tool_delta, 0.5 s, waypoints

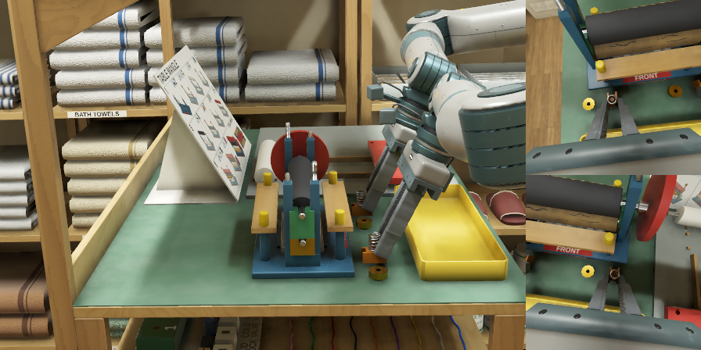R 182 475 1290, -42 91 2, 4 0 100, 22. L 175 474 1080, -42 91 1, 4 0 100, 22. Base. Camera 504, -1 31 95, 100 4 0

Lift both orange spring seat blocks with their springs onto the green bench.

R498499504500500500479 L498500504500500500478 B500500500
